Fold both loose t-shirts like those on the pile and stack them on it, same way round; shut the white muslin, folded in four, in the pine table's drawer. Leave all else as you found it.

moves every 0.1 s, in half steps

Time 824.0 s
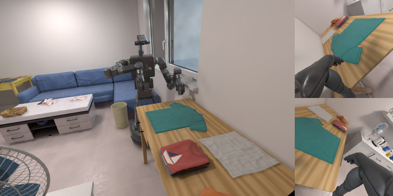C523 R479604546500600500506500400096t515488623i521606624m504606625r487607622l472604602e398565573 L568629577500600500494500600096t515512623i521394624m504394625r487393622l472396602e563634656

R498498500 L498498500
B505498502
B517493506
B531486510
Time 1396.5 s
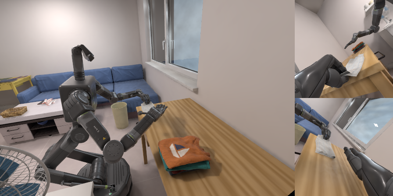C523 R509635468512590543525456586029t555604574i527643596m504653602r483645597l460623585e449621371 L484649561535567435469574559000t514465625i521449625m503451626r488453622l473452610e396630572

L500494498t502487496m501505498
L499488496502502502500t502486496i500507498
L499482494507502503500t502485495i499508497
L501480494509504503500t502484495m501506497
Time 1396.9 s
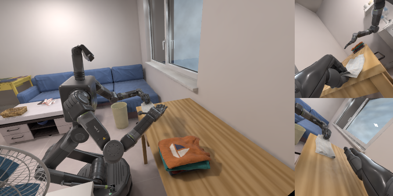C523 R509635468512590543525456586029t555604574i527643596m504653602r483645597l460623585e449621371 L484647561534569436468573561000t515464625i522449626m504451626r488453622l473452610e396630572

L501478494507504503500t501485495
L501476494507504503500
L501476492509502505500t502483495i499509497m500506497
L501476492509502505500t502482494
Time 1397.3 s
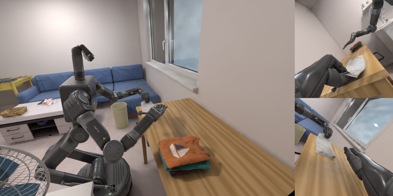C523 R509635468512590543525456586029t555604574i527643596m504653602r483645597l460623585e449621371 L484643560530573439468568566000t515464625i521449626m505451626r488453622l473452610e397628574

L500476490509504505500i499510496m500507497
L502476488511506504500t502480493i499511496
L502478488511506504500
L502478488511504504500t502479492i498511495m501508496e506484511
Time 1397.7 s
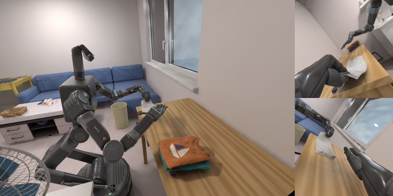C523 R509635468512590543525456586029t555604574i527643596m504653602r483645597l460623585e449621371 L485639558526578443468562572000t515464625i522450626m504451627r488453622l473452610e398626575

L502480486511504504500t502478492i498512495e506484511
L503478483513506504500t502477492
L505478479513506504500t502477491
L504478477513506504500t502476491i497513495
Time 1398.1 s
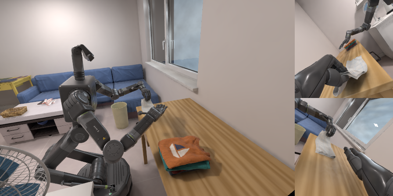C523 R509635468512590543525456586029t555604574i527643596m504653602r483645597l460623585e449621371 L485636555521584449469555578000t516463625i523449626m504451627r488453622l473452610e400623577

L504480477513506504500t502476490m500509495
L504482475513506506500t502475490i496514494
L506482473513506506500
L506484473513508504500t503474489i497515494
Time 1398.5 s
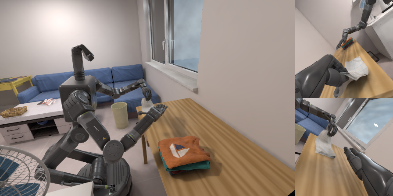C523 R509635468512590543525456586029t555604574i527643596m504653602r483645597l460623585e449621371 L486633550515589457471546584000t514463625i521449626m502451626r488453622l473452610e403621577

L506484473515508504500t503473489
L505488471515508504500i499516493m502509495
L505490471515508504500t504472488i499516493
L505490471515508504500
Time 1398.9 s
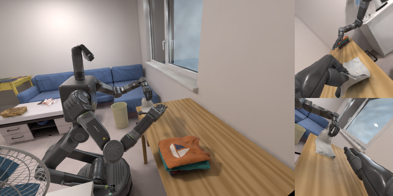C523 R509635468512590543525456586029t555604574i527643596m504653602r483645597l460623585e449621371 L488631545511593465475536590000t515464625i523451625m502451626r488453621l473452610e408618576

L505492471515506504500t503470487m503509495
L505492469515506504500i497515493
L505494467513508504500t504469487
L505494467512508502500t504469486i498516493
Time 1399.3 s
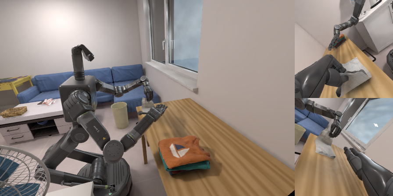C523 R509635468512590543525456586029t555604574i527643596m504653602r483645597l460623585e449621371 L489630539506596474478526594000t514464625i519450625m503451626r488453621l473452610e413616575

R498498500 L507496466512508502500t505468485i500517492m502510494
L507494466512508502500
L507498466512508502500t505468485i500519492m501511494
L505500467512506502500t504468485
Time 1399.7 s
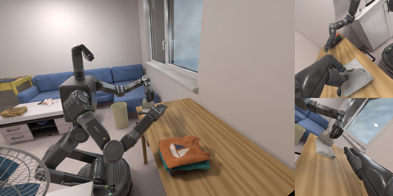C523 R509635468512590543525456586029t555604574i527643596m504653602r483645597l460623585e449621371 L491630532504598483483517597000t515462625i521449626m505450627r488453621l473452610e418614572

L505504467511506502500t504467485
L507506466510508500500t504467484
L506510465508508501500
L507514466508508501500i497520491
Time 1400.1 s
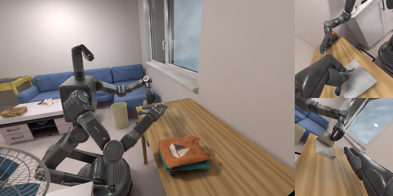C523 R509635468512590543525456586029t555604574i527643596m504653602r483645597l460623585e449621371 L492631526502599490488510599000t515462625i522449626m502452626r488453621l473452610e422613568

L507516468508506501500
L505516469508506501500
L505516471508506501500
L504516475508506499500
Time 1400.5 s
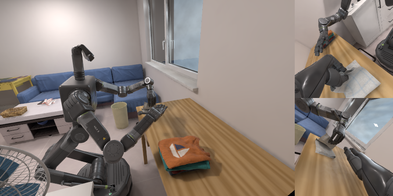C523 R509635468512590543525456586029t555604574i527643596m504653602r483645597l460623585e449621371 L494635520500600496493504600000t515462625i522449626m502452626r488453621l473452610e425613564

L504516477508504499500
L503518479506504499500
L503518481506504501500
L501520484506504501500
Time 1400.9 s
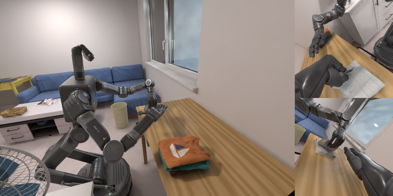C523 R509635468512590543525456586029t555604574i527643596m504653602r483645597l460623585e449621371 L495639515500600501496499600000t515462625i522449626m502452626r488453621l473452610e428613561

L502520486
L500520486504502499500
L500520488504502499500
L500518490504502499500
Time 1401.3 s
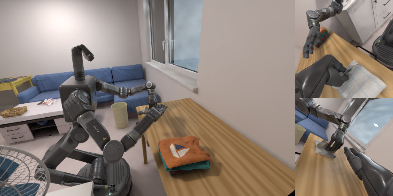C523 R509635468512590543525456586029t555604574i527643596m504653602r483645597l460623585e449621371 L495644513500600504498496600000t515462625i522449626m502452626r488453621l473452610e428614559

L501514492504502499500
hold
hold
hold
hold
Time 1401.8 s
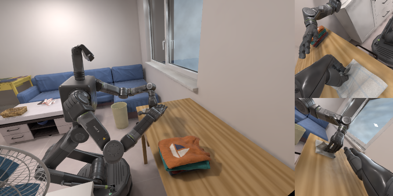C523 R509635468512590543525456586029t555604574i527643596m504653602r483645597l460623585e449621371 L496646511500600506498494600000t515462625i522449626m502452626r488453621l473452610e429615558

hold
L498498502
hold
L496498503
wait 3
L500500500t503471487i497516493m503508495r500498500l499498500
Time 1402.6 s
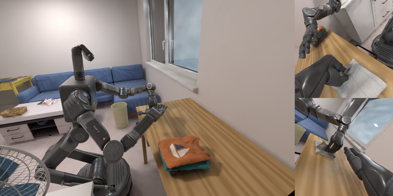C523 R509635468512590543525456586029t555604574i527643596m504653602r483645597l460623585e449621371 L496646512500600506498494600000t515462625i522449626m502452626r488453621l473452610e429615558

L500500498500498500500t502487494i498501499m502498498r499494500l498491501
L499500496t500507499i499488500m501483499r499480501l499480500
L499500494500498500500t500515500i500484500m501481499r500482500l500479500
L499498492500498500500t500519501i500483500m501482500r501488500l501485499
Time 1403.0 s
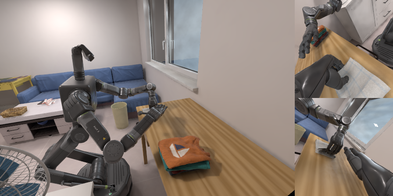C523 R509635468512590543525456586029t555604574i527643596m504653602r483645597l460623585e449621371 L496646511500600506497494600019t515470624i521437626m504435625r487436622l472432610e429615557

L501498492500496500500t500512501i500489499m501491500r501492500l501493499
L500498490t500504500i500496499m500497500r500495500
L500498486
L501498484500498500500t500499500
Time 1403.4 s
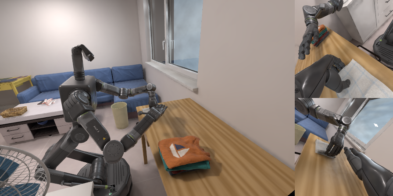C523 R509635468512590543525456586029t555604574i527643596m504653602r483645597l460623585e449621371 L496646508500600506496494600032t515477624i521430625m504430625r487430622l472428609e429615556

L503496481500496500500
L503496481
L501496482500496498500
L501498482
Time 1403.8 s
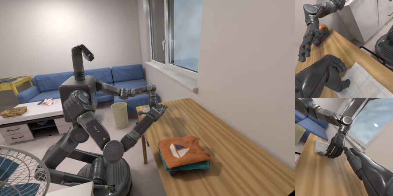C523 R509635468512590543525456586029t555604574i527643596m504653602r483645597l460623585e449621371 L497646504500600506493494600032t515477624i521430625m504430625r487430622l472428609e430616554

L501498482
L501498484500498500500
L501496484500496500500
L502496486
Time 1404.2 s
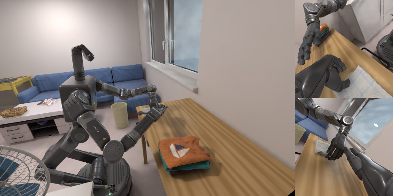C523 R509635468512590543525456586029t555604574i527643596m504653602r483645597l460623585e449621371 L498646501500600506491494599032t515476624i521430625m504430625r487430622l472428609e431616552

L500496488500498500500
L501494492498496500500
L501488492
L499480494
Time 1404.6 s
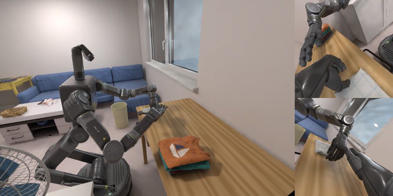C523 R509635468512590543525456586029t555604574i527643596m504653602r483645597l460623585e449621371 L498645499499600505489495599032t515476624i521430625m504430625r487430622l472428609e432616551

L499474494500498498500
L499470496498496498500
L500468498496494499500
L497466505
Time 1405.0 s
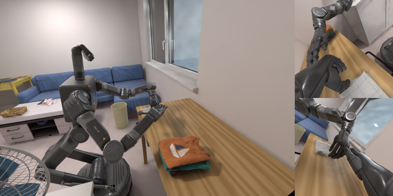C523 R509635468512590543525456586029t555604574i527643596m504653602r483645597l460623585e449621371 L499639498500600504486497599032t515476624i521430625m504430625r487430622l472428609e433614551

L494464513496494499500
L492462526494494499500
L488460536492494499500
L485460547490492500500
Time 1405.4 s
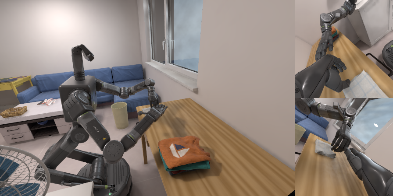C523 R509635468512590543525456586029t555604574i527643596m504653602r483645597l460623585e448621371 L497631503501600499482501598032t515476624i521430625m504430625r487430622l472428609e431613555

L484460551489492498500
L484468553489492498500e476496542
L482472553489492498500
L483478557492492499500
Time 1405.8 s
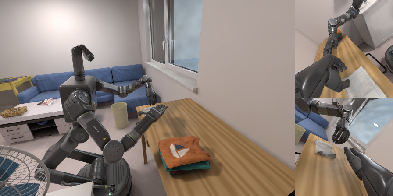C523 R509635468512590543525456586029t555604574i527643596m504653602r483645597l460623585e449621371 L494625513503600492476509597032t515476624i521430625m504430625r487430622l472428609e426613563

L481484558492492499500
L480488562491490497500
L478490566491490497500
L479488572491492497500
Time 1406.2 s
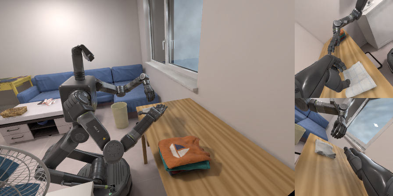C523 R509635468512590543525456586029t555604574i527643596m504653602r483645597l460623585e449621371 L490623526505599486470515594032t515476624i521430625m504430625r487430622l472428609e419614571

L478490576491492497500
L475492581491490497500
L473494583491490497500
L472494588491488497500
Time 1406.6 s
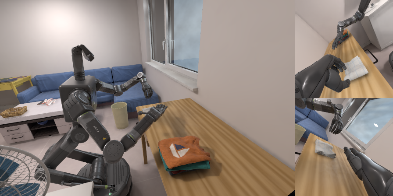C523 R509635468512590543525456586029t555604574i527643596m504653602r483645597l460623585e449621371 L486621543509598480464521591032t515476624i521430625m504430625r487430622l472428609e409614578

L473494585493490497500
L483496555496494499500
L493498521
hold
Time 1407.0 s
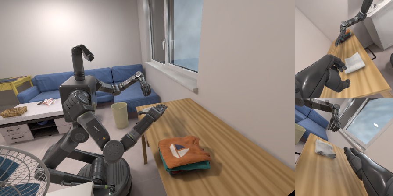C523 R509635468512590543525456586029t555604574i527643596m504653602r483645597l460623585e449621371 L483621552510597478461525589032t515476624i521430625m504430625r487430622l472428609e403614582

hold
L498498498
hold
R496498501
R494502513500496500500
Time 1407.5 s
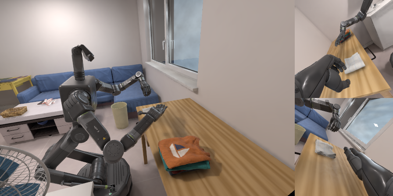C523 R509635468512590543525456586029t555604574i527643596m504653602r483645597l460623585e449621371 L483621552510597478461524589032t515476624i521430625m504430625r487430622l472428609e403614582

R490506528500494500500
R486508541500490500500
R483510543500488500500
R481510548502488500500
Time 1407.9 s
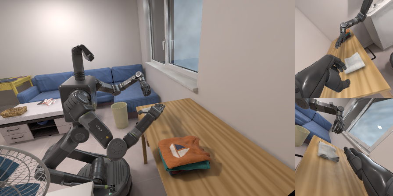C523 R506637477509590543518456588029t555604574i527643596m504653602r483645597l460623585e451622376 L483621552510597478461524589032t515476624i521430625m504430625r487430622l472428609e403614582

R481512548502488500500
R482514552502488500500e514506536
R480514554502488500500
R480516554502488500500
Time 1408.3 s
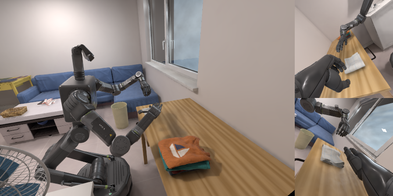C523 R502641488505589545511455588029t555604574i527643596m504653602r483645597l460623585e453624383 L483621552510597478461524589032t515476624i521430625m504430625r487430622l472428609e403614582

R480518554500488500500
R482518553500488500500
R484518553500490500500
R486520553502492498500
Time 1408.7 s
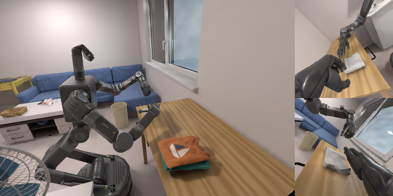C523 R499645499501589545504455589029t555604574i527643596m504653602r483645597l460623585e455626393 L483621552510597478461524589032t515476624i521430625m504430625r487430622l472428609e403614582

R484522553502492498500
R485522555500492500500
R484522553500492500500
R486524551500492500500
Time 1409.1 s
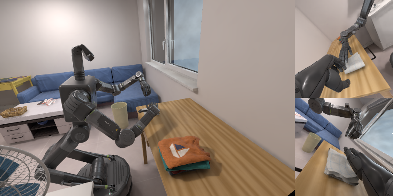C523 R496650510499589545498455589029t555604574i527643596m504653602r483645597l460623585e456628403 L483621552510597478461524589032t515476624i521430625m504430625r487430622l472428609e403614582

R487524547
R490522538500496500500
R490524526
R494522513502498500500
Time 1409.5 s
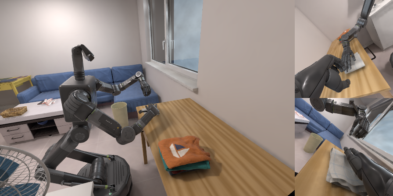C523 R494656518497589545496455589029t555604574i527643596m504653602r483645597l460623585e455629411 L483621552510597478461524589032t515476624i521430625m504430625r487430622l472428609e403614582

R497522505
R500520500
R500520498
R498520498
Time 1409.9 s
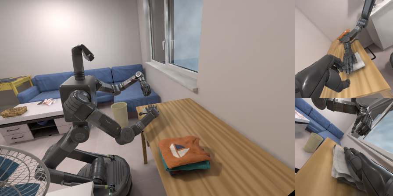C523 R494660518497589546496454589029t555604574i527643596m504653602r483645597l460623585e454631412 L483621552510597478461524589032t515476624i521430625m504430625r487430622l472428609e403614582

R498518498
R500518498
R500516498
R500514498
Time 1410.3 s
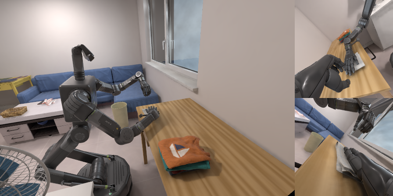C523 R494664518497589546496454589029t555604574i527643596m504653602r483645597l460623585e453632413 L483621552510597478461524589032t515476624i521430625m504430625r487430622l472428609e403614582

R498512498
R498510498
R497510496
R500506498
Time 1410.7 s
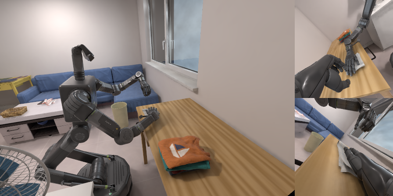C523 R494666518497589546496454589029t555604574i527643596m504653602r483645597l460623585e452633414 L483621552510597478461524589032t515476624i521430625m504430625r487430622l472428609e403614582

Ri499500501
Rt501500501
hold
hold
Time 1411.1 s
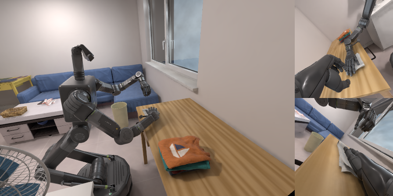C523 R494666518497589546496454589030t556604574i527644596m504653602r483645597l460623585e452633414 L483621552510597478461524589032t515476624i521430625m504430625r487430622l472428609e403614582

hold
Ri500499501
hold
R499506496
hold
R500508498
Rt499500501
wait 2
Rt500500501e511492492
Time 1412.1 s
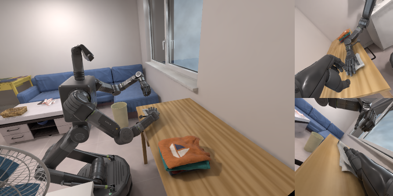C523 R494666518497589546496454589029t556604574i527643597m504653602r483645597l460623585e452633414 L483621552510597478461524589032t515476624i521430625m504430625r487430622l472428609e403614582

Rt501499501e525478482
Rt499500501e535466476
Rt498501501e535462478
R499508496t499500500e534460482
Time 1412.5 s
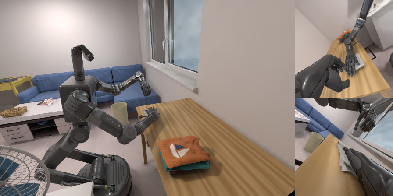C523 R494666518497589546496454589029t556604574i527643597m504653602r483645597l460623585e458627410 L483621552510597478461524589032t515476624i521430625m504430625r487430622l472428609e403614582

Re532460487
Rt501499500e529460491
Rt501499501e525462494
Re524464496
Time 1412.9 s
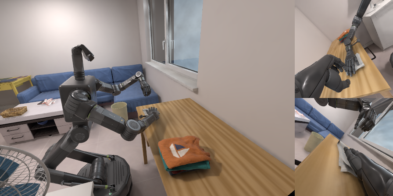C523 R494666518497589546496454589029t555604574i527643597m504653602r483645597l460623585e465618408 L483621552510597478461524589032t515476624i521430625m504430625r487430622l472428609e403614582

Re522466498
Re518470501
R497504496i500500499 Lt500506500i500494500m500494500r500494500l500493500
R497500496e508486499 Lt500510500i500490500m500490500r500489500l500489500
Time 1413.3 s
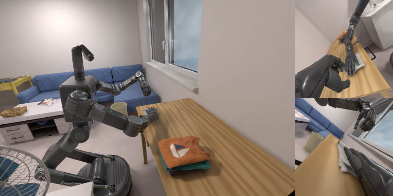C523 R494666518497589546496454589029t555604575i527643597m504653602r483645597l460623585e469611408 L483621552510597478461524589037t515479624i521427625m504427625r487427622l472424609e403614582

R497494496t501499500e506488497
R497488496e505488495
R497480496e503490495
R498478498t501500500i500500501
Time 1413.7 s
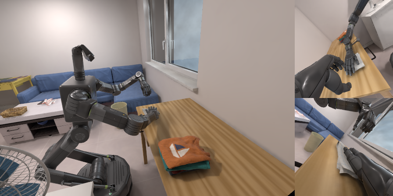C523 R494664518497589546496454589030t556603574i527643596m504653602r483645597l460623585e470608407 L483621552510597478461524589051t515486624i521420625m504420625r487419622l472417609e403614582

R500476498t500501500
R500476498
R500474498
R498474498
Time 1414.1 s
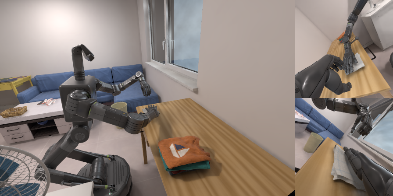C523 R494660518497589546496454589029t556604574i527643597m504653602r483645597l460623585e471605406 L483621552510597478461524589051t515486624i521420625m504420625r487419622l472417609e403614582

R497474496t501500500
R499470492500502500500
R499468482500504500500
R497464470502508500500t497501500
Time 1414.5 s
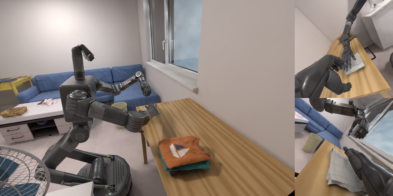C523 R494654516498589546498454589030t558603574i527643597m504653602r483645597l460623585e473600403 L483621552510597478461524589051t515486624i521420625m504420625r487419622l472417609e403614582

R495464458504512499500
R495462446504516499500
R494460438504518499500t499500500
R493462432506520499500t501500500
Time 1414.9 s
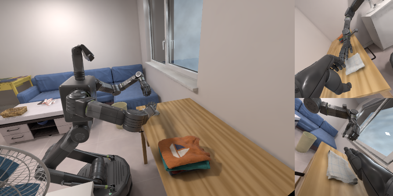C523 R494646505504587548508452587029t554604574i527643597m504653602r483645597l460623585e474591392 L483621552510597478461524589051t515486624i521420625m504420625r487419622l472417609e403614582

R491468433506524501500
R488474435506524499500
R485482444506524499500e489452459
R484490454508524499500e488472465 L500498498
